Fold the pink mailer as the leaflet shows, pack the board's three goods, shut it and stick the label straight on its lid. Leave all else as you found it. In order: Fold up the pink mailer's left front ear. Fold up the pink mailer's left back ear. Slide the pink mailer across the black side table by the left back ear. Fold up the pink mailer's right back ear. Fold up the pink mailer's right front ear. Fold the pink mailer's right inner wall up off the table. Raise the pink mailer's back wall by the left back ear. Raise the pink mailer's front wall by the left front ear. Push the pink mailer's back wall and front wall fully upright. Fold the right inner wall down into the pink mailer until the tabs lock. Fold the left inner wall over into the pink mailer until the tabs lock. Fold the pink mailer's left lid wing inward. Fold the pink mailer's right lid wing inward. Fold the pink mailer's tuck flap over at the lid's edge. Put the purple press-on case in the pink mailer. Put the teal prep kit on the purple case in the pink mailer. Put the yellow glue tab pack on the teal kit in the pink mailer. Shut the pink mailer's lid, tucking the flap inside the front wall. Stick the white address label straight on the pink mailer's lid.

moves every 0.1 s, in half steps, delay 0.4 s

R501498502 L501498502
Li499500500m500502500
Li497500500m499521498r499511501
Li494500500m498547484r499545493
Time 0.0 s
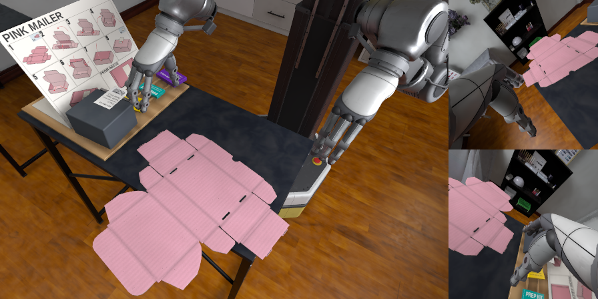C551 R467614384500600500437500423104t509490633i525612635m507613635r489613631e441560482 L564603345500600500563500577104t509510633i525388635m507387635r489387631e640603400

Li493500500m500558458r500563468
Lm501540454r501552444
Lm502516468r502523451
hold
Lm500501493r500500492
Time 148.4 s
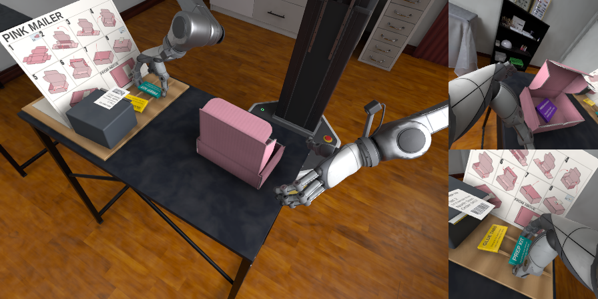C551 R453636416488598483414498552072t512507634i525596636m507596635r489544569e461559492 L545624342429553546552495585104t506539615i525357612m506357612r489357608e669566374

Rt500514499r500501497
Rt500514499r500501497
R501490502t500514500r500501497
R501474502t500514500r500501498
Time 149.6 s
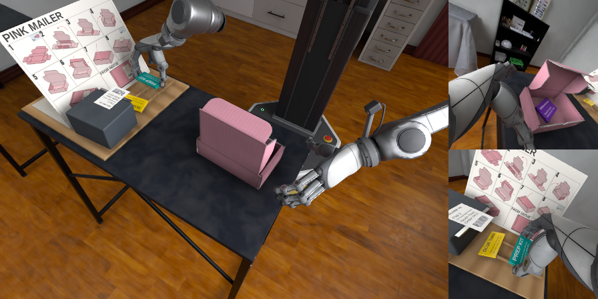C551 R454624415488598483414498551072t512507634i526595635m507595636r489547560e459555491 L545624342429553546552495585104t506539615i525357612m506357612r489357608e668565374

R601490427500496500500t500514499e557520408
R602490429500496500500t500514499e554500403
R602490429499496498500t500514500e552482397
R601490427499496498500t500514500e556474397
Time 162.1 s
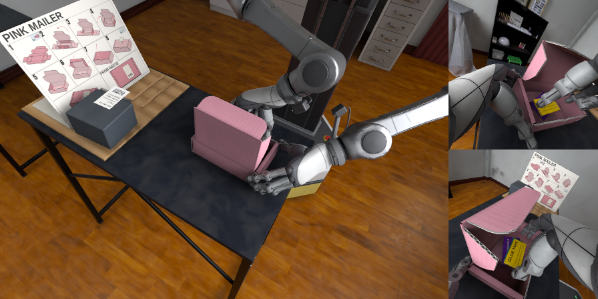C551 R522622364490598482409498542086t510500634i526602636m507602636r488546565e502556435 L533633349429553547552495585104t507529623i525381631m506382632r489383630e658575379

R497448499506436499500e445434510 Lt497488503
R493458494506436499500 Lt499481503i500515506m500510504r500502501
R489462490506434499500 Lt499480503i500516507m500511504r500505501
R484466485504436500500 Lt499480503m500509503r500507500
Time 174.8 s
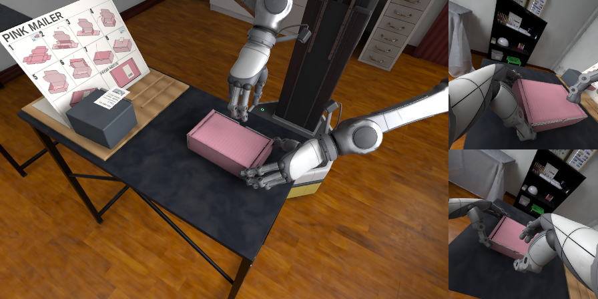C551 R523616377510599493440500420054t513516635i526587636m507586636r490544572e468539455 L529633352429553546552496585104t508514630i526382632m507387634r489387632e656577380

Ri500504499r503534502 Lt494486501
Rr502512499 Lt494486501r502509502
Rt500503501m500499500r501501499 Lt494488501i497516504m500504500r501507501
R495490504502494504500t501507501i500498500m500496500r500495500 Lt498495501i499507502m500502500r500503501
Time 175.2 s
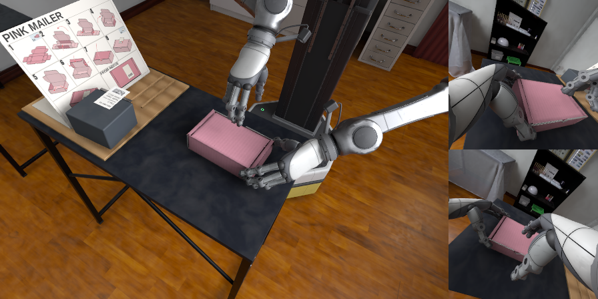C551 R523616377510599493440500420100t509494634i525610635m507609636r486591632e468539455 L529633352429553546552496585104t508514630i526382632m507387634r489387632e656577380

R487478510504488509500t502510501i500495500m500492500r500491500 Lt500500499i500499500m500499500r499500500
R470484520508472518500t502510500i500493499m500490500r500490500 Lt500501500m500499500r500499500
R453500532513454529500t502509500m500490500r500490500 L501498502t500500499i499500500r500499499
R441512540516444535500t502509500m500490500r500490500e474442514 L501498502t500500499i499501500m500499499r500499499
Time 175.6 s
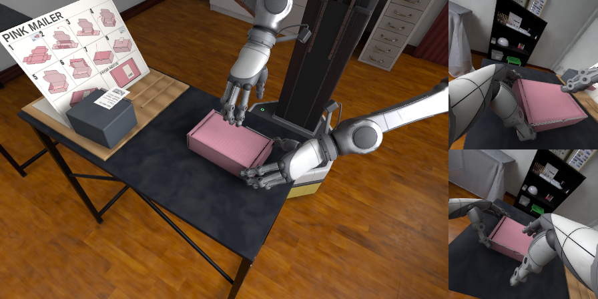C551 R523616377510599493440500420103t509491633i525609636m506611636r489610632e467539455 L529633352429553546552496585104t508514630i526383633m507387634r489387632e656577380

R440514541518442536500t502510500i501497499m500490500r500489500 L503496501t500501499i499500499m500497498r500498498
R440514541518442536500t502510500i500493500m500489500r500489500 L514486492t499506498i499493494m500492495r500493496
R441516540518442536500t502510500i500490500m500489500r500489500 L531476481t498511497i499490492m500488493r500487491
R440514536517442536500t502509500i500490500m500489500r500490500e485452511 L541468475i500492494m500489493r500490493
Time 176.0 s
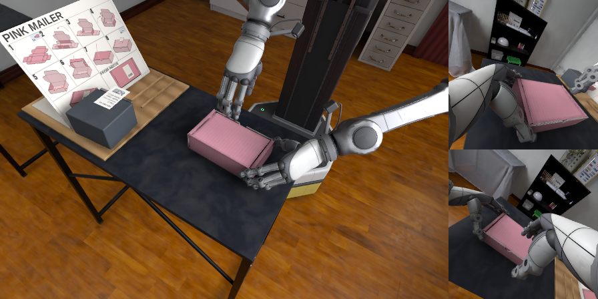C551 R516615382495600500461498408079t511504634i524600636m506599636r489598632e462529458 L530633352429553546552496585104t508517628i526379631m507386634r489385631e656577380

R440510532515440537500t501509500i500490500m500489500r500489500e487452510 L543466474r500492494
R438508528515442537500t501509500i500489500m500495500r500495500e489454509 L516458477493500494500t500501500i500501500m499497498
R436508529515442537500t501503500i500489500m500495500r500496500e493464508 L483450482485502487500t500499500i500501500
R436508529515442537500t500503500i500495500m500496500e485476525 L461442487481504478500
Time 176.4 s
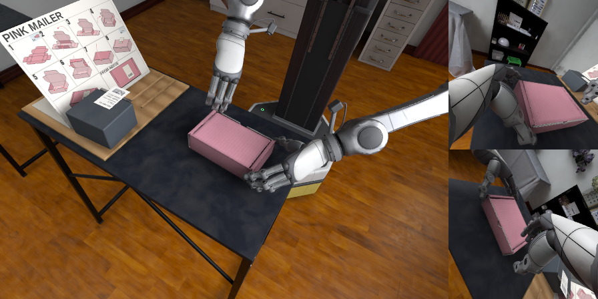C551 R502618390468595505502506400056t513517634i525591635m506585636r489583632e458519461 L533630349429553546552496585104t507526626i525372625m507375628r489375624e660573378

R434508528515442537500t500502500i500495500e481500540 L461440492479504472500
R434508528515444537500t500503499m500499499e478504548 L476444496478502471500
R437504527513442538500t500500499i500499500m500499500e481500544 L487450500479504472500
R445506523510442537500t500501500i500499500e483502541 L498470501486504480500
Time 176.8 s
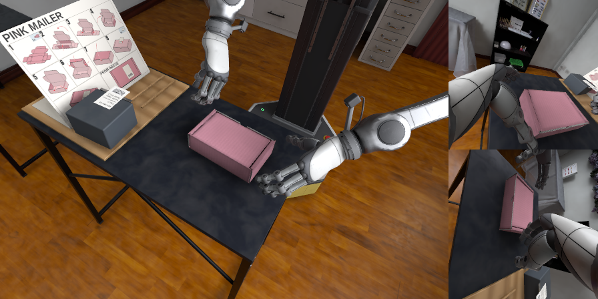C551 R488619395444582495539521410036t514525634i525578636m506577636r489575632e456512464 L535622344432560543552498585104t507527625i525371624m506371625r489370620e660562369

R447502518511442539500t500507499i500496499m500497499e486502537
R448502515509442540500t501513497i499492498m500496498e487506539
R448502515509442540500t500499501i501500500m501501500e488508541
R446502516509440540500i500503501e490500535
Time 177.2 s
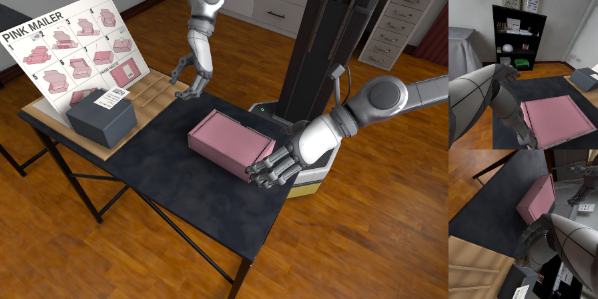C551 R474620400430567476563543435032t515527633i525575636m506574635r489575632e452512473 L530612343446577534554500584104t507526626i525371624m506371625r489370620e654544358

R443500515509442540500e492494526
R449502514509442540500e492496530
R457502516509442540500t500499500
R460500514508442541500
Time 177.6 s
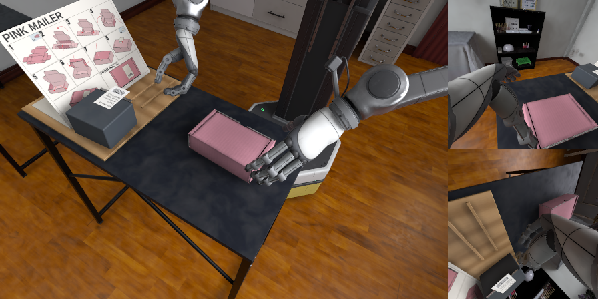C551 R463620402429549450568565467023t516532633i525571635m506572635r489575632e449513482 L531612342448579534554500584104t507526626i525371624m506371625r489370620e653542358

R463504515508442541500
R462502513505442540500
R462500513507444539500
R465500514505450535500 L501498502
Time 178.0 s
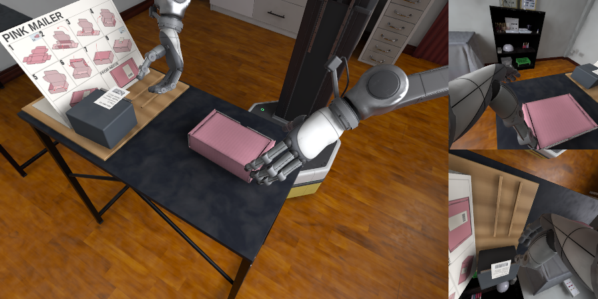C551 R453620404444535425554584498030t515528634i524574635m507574635r489575632e448512488 L531612342448579534554500584104t507526626i525371624m506371625r489370620e653542358

R474498510504460529500
R485500507504476518500
R496498500501490506500
R502498499
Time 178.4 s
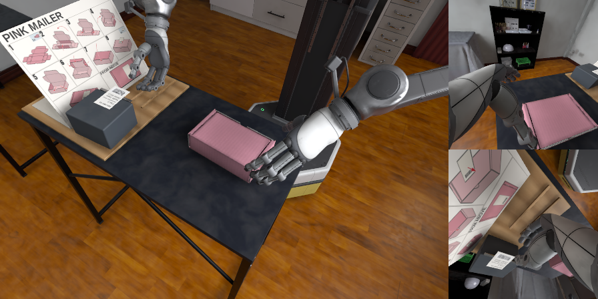C551 R447621405470526408525595519030t515528634i524574635m507574635r489575632e446513494 L530612343448579534554500584104t507526626i525371624m506371625r489370620e653542358

R503498501500500500500
R503496501
hold
hold
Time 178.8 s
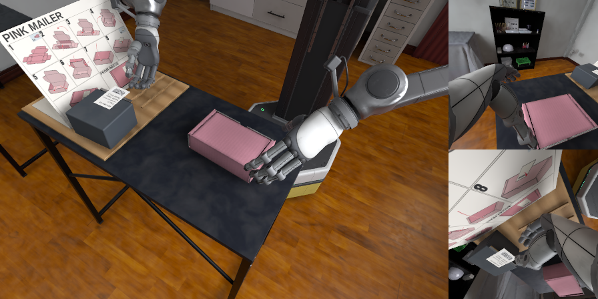C551 R444621406481525405512597523030t515528634i524574635m507574635r489575632e446515497 L530612343448579534554500584104t507526626i525371624m506371625r489370620e653542358

hold
R504496500
R506496499 L504498500
R505496498
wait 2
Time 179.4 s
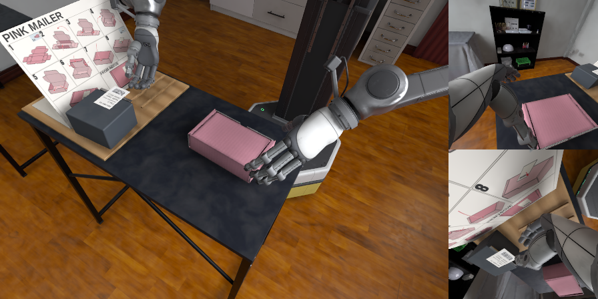C551 R444621406481525405512596523030t515528634i524574635m507574635r489575632e446514497 L530612343448579534554500584104t507526626i525371624m506371625r489370620e653542358

L501500502
R501498497t501504500i500497500m500497500r500497500 Lt500498500i500501501m500503502r500503502
R494498487t501506500i500495500m500495500r500494500 Lt501494502i500505504m500506505r500507505
R488500475i500495500 Lt501491503i500508506m500509506r500510507
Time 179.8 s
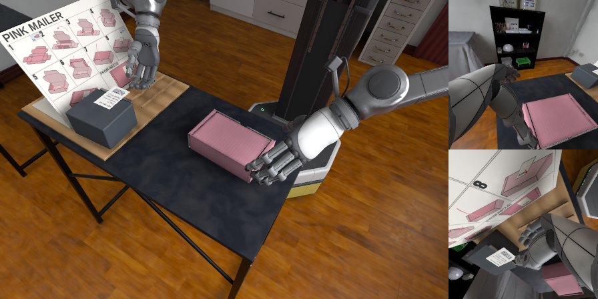C551 R444621406481525405512596523030t515528634i524574635m507574635r489575632e446514496 L531612342448579534554500584104t507526626i525371624m506371625r489370620e653542358

R485502467t500501500i500499500m499500500r500496500 Lt501490505i500511507m500510507r500511507
R484500465t500505499i500497499m500499500 Lt501492505i500511507m500506503r500505503
R487500471t500501500i500498500m500498500 Li500505503m500505503r500505503
R489498476t500503499i500498500m500499500 Lt500500499i500504502m500504501
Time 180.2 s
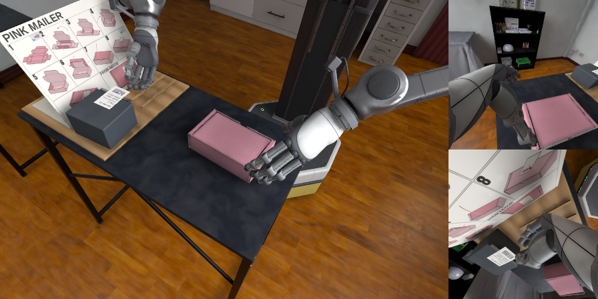C551 R443621403481525405512597523021t516533634i524569636m507570635r489569632e446515495 L531612343448579534554500584104t508520628i525375627m506377629r489376625e653543358

R492496482t500499500i500501500 Lt500499500m500503502
R497496488i501500500m500499500
Rm500498500
R502498499i500499500
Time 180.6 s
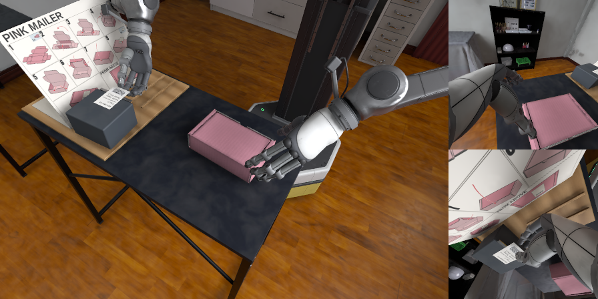C551 R440622397481525405512597523017t516535634i524567635m507568635r489568632e447519493 L531612343448579534554500584104t508512632i525385633m506385634r489384630e653543358

R503498501500498500500
hold
hold
hold
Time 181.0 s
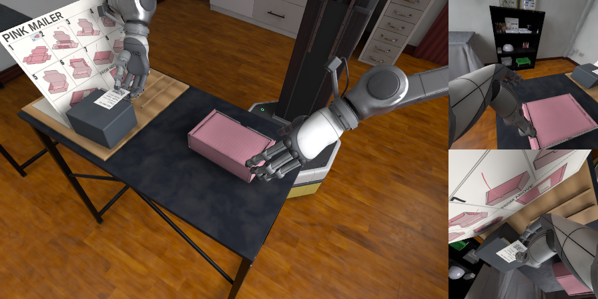C551 R439622395481525405512597523016t516535634i525567635m507567635r489568632e447519493 L531612343448579534554500584104t509512632i525386634m506386635r489385630e653543358

Rt500501500i500498500m500497500r500497500
Rt501503500i500496500m500495500r500494500
Ri500496500m500495500
Rt500503500i500495500m500495500r500494500
Rt500503500i500495500m500495500r500494500
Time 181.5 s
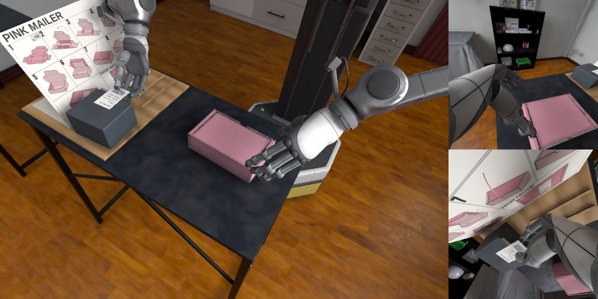C551 R439622395482525405512596524016t516535634i525567635m507567635r489568632e447520494 L531612343448579534554500584104t509512632i525386634m506386635r489385630e653543358

Rt500503500i500495500m500495500r500494500
Rt500503501i500495500m500495500
Rt500503501i500496500m500497500
Rt501504500
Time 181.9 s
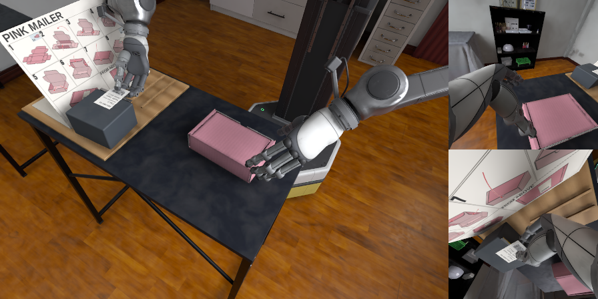C551 R439622395482525405512596524007t516538634i525561635m507560635r489560632e447520494 L531612343448579534554500584104t509512632i525386634m506386635r489385630e653543358

Rt500503499r500499500
Rt501507497i499496498m500497498r500496500
Rt501512495i498493497m500495497
Rt501515495i498493497
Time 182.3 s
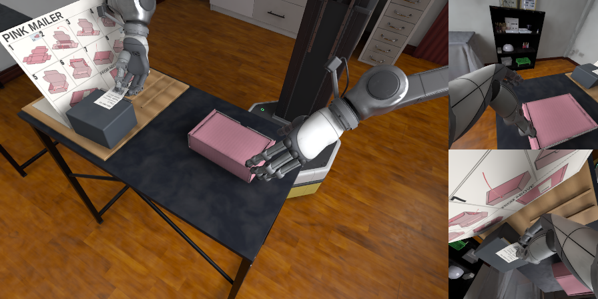C551 R439622395482525405512596524000t517541635i525556636m507556636r489555632e447520494 L531612343448579534554500584104t509512632i525386634m506386635r489385630e653543358

Rt501514495
R503496501t501513495i499493497
R503494501t501513496m499495498
R503488501t501513496
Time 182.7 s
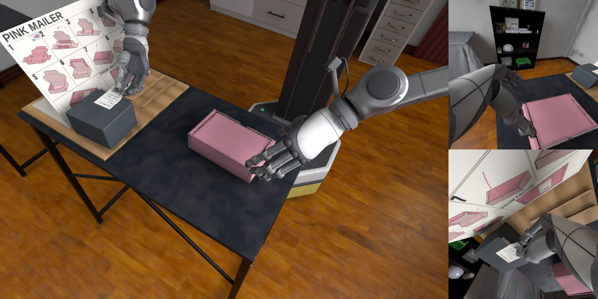C551 R439622395482525405512596524000t517543634i524555635m507555635r489552632e447520493 L531612342448579534554500584104t509512632i525386634m506386635r489385630e653543358

R504480500t501512496
R506468499t501512495
R523460494500502500500t500512495
R556458483501504497500t500512495
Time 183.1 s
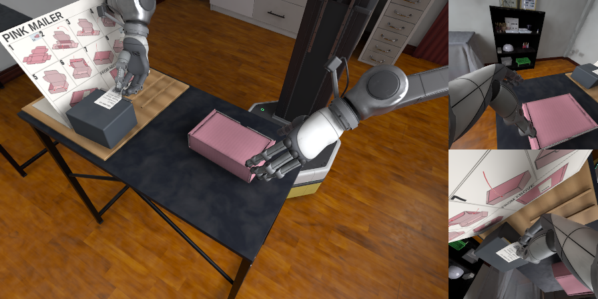C551 R439621395482525405512596524000t517543634i525555635m507555635r489552632e447519493 L531612343448579534554500584104t509512632i525386634m506386635r489385630e653543358

R584464472503504497500t500512496
R601480467505506496500t500512496
R609494465506506495500t500512496e537468399
R614502465506506495500t500513496e536490415
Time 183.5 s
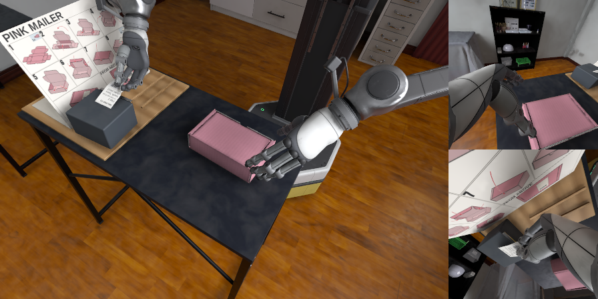C551 R442615394482525405512596523000t517543634i525555635m506555635r489552632e448509487 L530612343448579534554500584104t509512632i525386634m506386635r489385630e653543358

R613504468505506496500t500513496e535508427
R616504469505506496500t500512495e534516434
R615502467505508496500t500512495e532526441
R614502465504508494500t500512495e529536449
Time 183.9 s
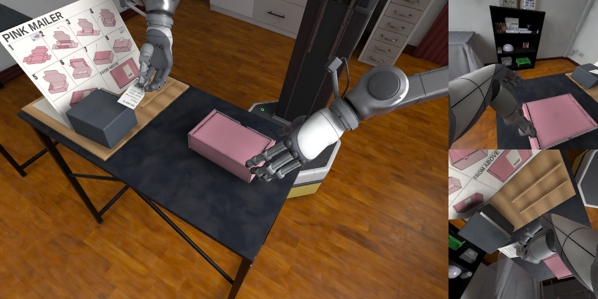C551 R462612387479529407517595526000t517543634i525555635m506555635r489551632e455500467 L531612342448578534554500584104t509512632i525386634m506386635r489385630e653542358

R612502466504506494500t500512496e529546454
R612504466504506494500t500512496e531550457
R607502469505506496500t500512496e540538449
R591502474505506496500t500512496
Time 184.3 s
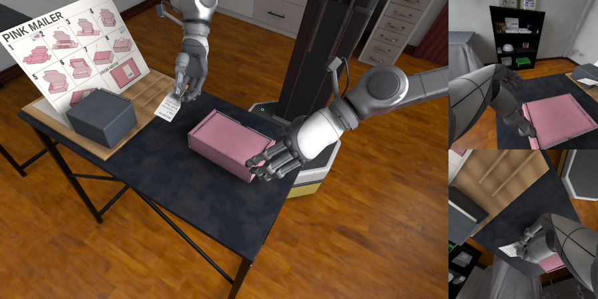C551 R485613380475533409521594528000t517543634i525555635m506555635r489551632e461504454 L531612342448579534554500584104t509512632i525386634m506386635r489385630e653542358

R569500482t500512496
R536498492t500512496
R511498499t500512496m500494497
Rt499512496
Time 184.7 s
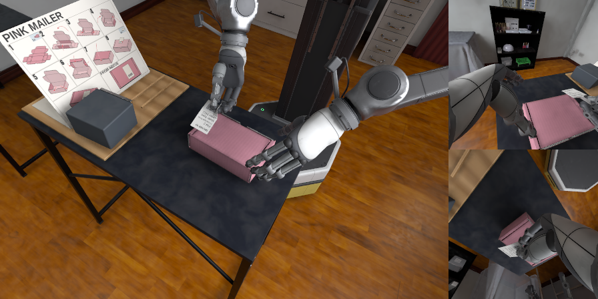C551 R507614373473537411526592531000t517543634i525555635m506555635r489551632e469511444 L531612342448579534554500584104t509512632i525386634m506386635r489385630e653543358

Rt499512496i498494498
Rt499512496
Rt499512496
R497500503t499513495m499495497
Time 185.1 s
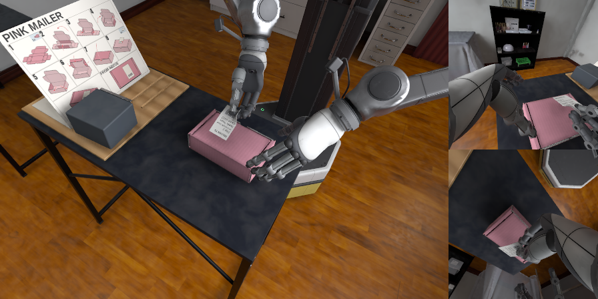C551 R514615371472538412527591531000t517543634i525555635m507555635r489551632e472512441 L531612342448578534554500584104t509512632i525386634m506386635r489385630e653543358

Rt499513495
R497500503t499513495
Rt499512496
Rt499512496
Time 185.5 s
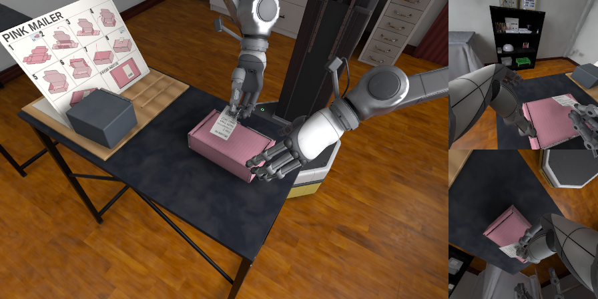C551 R513615371472538412527591531000t517543634i524555635m507555635r489551632e472512441 L531612342448578534554500584104t509512632i525386634m506386635r489385630e653543358

Rt499512496 L499498503
R501506502499502498500t499512495 L477500502
R502516499501504497500t499512495 L449504499
R501524497500504496500t499512495 L425510499
R501524497t499512496 L413512498499502498500
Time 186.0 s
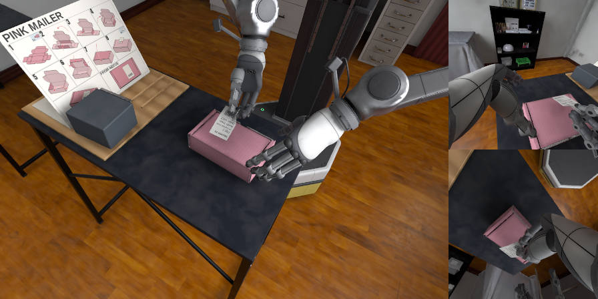C551 R513615371472538412527591531000t517543634i524555635m507555635r489551632e472512442 L531612342448578534554500584104t509512632i525386634m506386635r489385630e653543358

R500522500t499512496 L410512500e398504507
R501514502500500500500t498512496 L410510501498502501500e398506514
R502506504t498512496 L427518514
Rt498512496 L445522525
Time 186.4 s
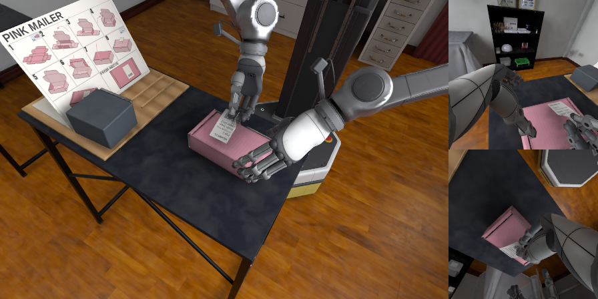C551 R513619371471539412529591530000t517543634i524555635m507554635r489551632e472516442 L520614342448578534555499584104t509512632i525386634m506386635r489385630e640545358

Rt498512496 L461528531
Rt498512496 L468530530
Rt498512496 L478530523
Rt498512496 L491528515
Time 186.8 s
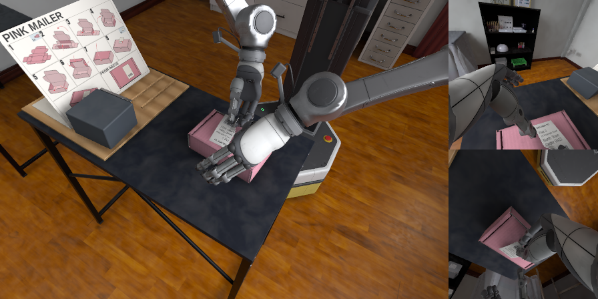C551 R513622371471539412530591530000t517543634i524555635m507554635r489551632e473518441 L503617343449579535556499583104t509512632i525386634m506386635r489385630e624547361

Rt498512496 L501524506
Rt498512496 L504522505
Rt498512496 L506518504
Rt497512496 Lt500498501
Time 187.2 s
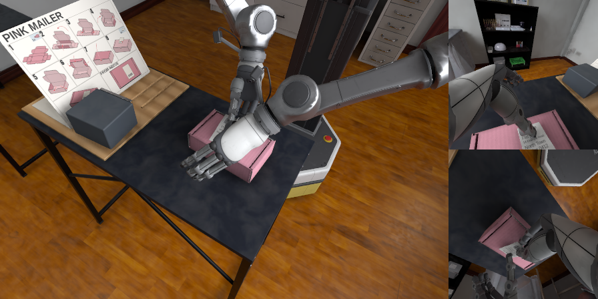C551 R513622371471539412530591530000t517543634i524555635m507554635r489551632e473518441 L497624348449579535556500583104t509512632i525386634m506386635r489385630e619554366

Rt497512496 Lt500498501
R500498500t497512496 Lt500498501
Rt498510497i499495498
Rt499504499i500498499m500498499
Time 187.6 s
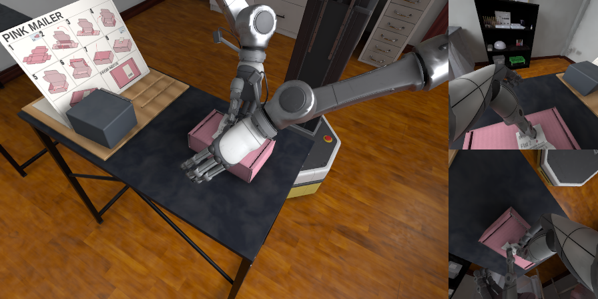C551 R513622371471539412530591530000t517543634i524555635m507555635r489551632e473518441 L497626349449578536556498583104t508513632i525386634m506386635r489385631e618554366

R501496502t500500499i500501500m500501500
R501494502t500499500r500501500
R500492500i500501500m500501500r500502500 Lt500498500
R501492502t500499500i500501500
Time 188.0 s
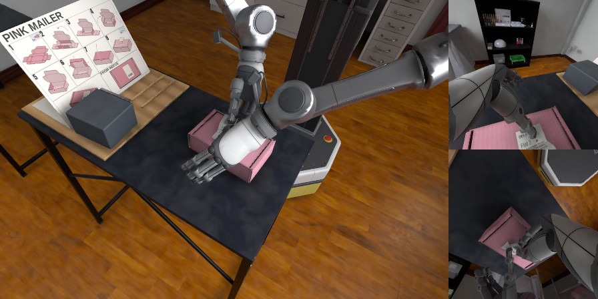C551 R513622371471539412530591530000t517543634i524555635m507555635r489551632e473518441 L497626349450578536555497583104t508512632i525386634m506386635r489385631e617553366

Rt500498500i500502500m500502500r500503500
R505496506t499494499i500506499m500507499r500507500
R507496510t499491500i500511499m500510499r500515501
R511496515t498491500i500514498m499513499r500510500 Lt500496501
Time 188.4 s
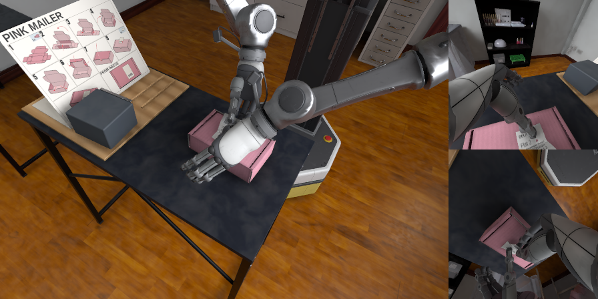C551 R513621371471539412530591530000t517541635i524557636m507557636r489553632e472518441 L497626349450578537555496583104t508512632i525386634m506386635r489385631e617553366

R515498519t499495500i499510498m499512499r500509499
R521498526i500504499r500506499
R524498533i500498501 Lt501494502
R530494546i500495501 Lt501492503
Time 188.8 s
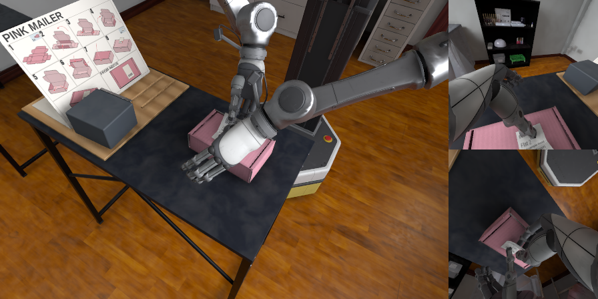C551 R514620372471539412529591530018t516534634i525569636m507567635r489564632e472518442 L497626349450578537555496583104t508513632i525386634m506386635r489385631e617553366

R532488551i500493500m500497500 Lt501489504
R536480554m501495501 L501496502t502486505
R535474552i500496500m501495501 L502482505t502485505
R531468543 L505482511
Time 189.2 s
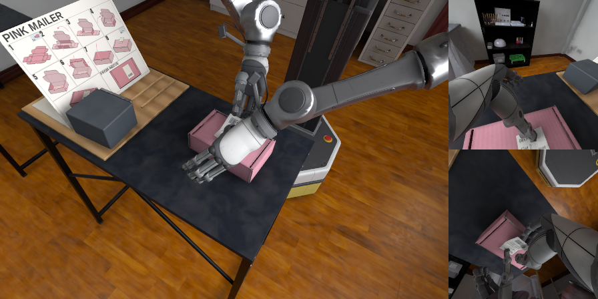C551 R517620376471538412529591530030t515531634i525576636m506577634r489571631e472519442 L497626349450579537556496583104t508518630i525386634m506386635r489385631e618553366

R525464535 L511494515t501495501
R520464528 L511510515t499504498
R514468522i500501500 L507518510t499507498
R510472513 L504510509t499508497e495504504
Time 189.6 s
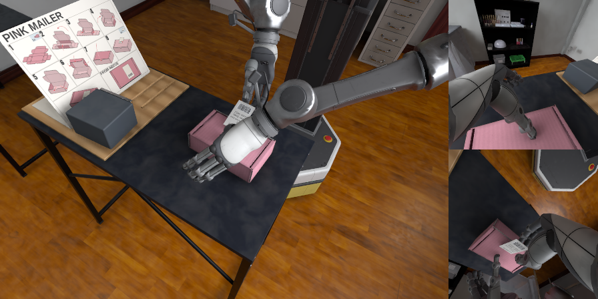C551 R524616387471539412530590531024t515530634i525569635m507572635r489572631e471518443 L497625349450579535556499583104t509507634i525386634m506386635r489385630e620554365

R506478508 L506494513t499510497e502494495
R502484505i500501500 L511492519t499510497e514504498
R502486504i500501500 L516494526t499504499e521514503
R503490503i500502500 L517510523t500499500
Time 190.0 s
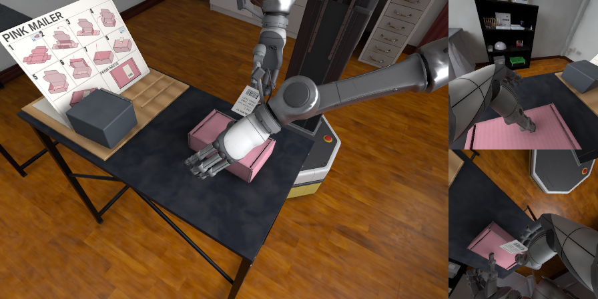C551 R528609392471539412530591530024t515530634i525569636m507571635r489572631e471514443 L499625351449578535556499583101t510504634i525386634m506386635r489385631e621555366

L511520515t500498501
L505508506t500498501
L505488506
L509486516
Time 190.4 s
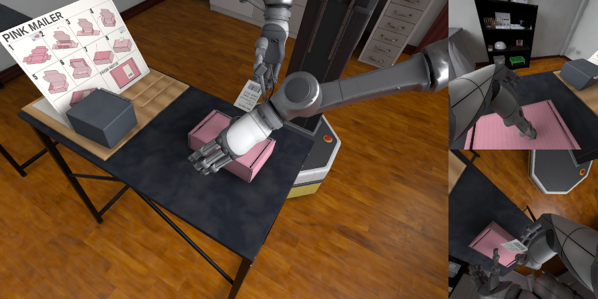C551 R528606393471539413530590531024t515530634i525570636m507571635r489572631e471512443 L501625355449579535556500583104t508514631i525386634m506386635r489385631e625557366

L516492526
L517512523
L508522514
Ri500499499 L502520505
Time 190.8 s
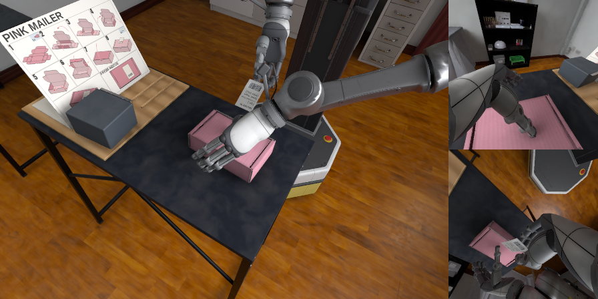C551 R528606393471539413530590531025t515530634i525571636m507571635r489572631e471512443 L502625356449579535556499583104t509512633i525386634m506386635r489385631e627557365

L502516504
hold
hold
Ri500500501
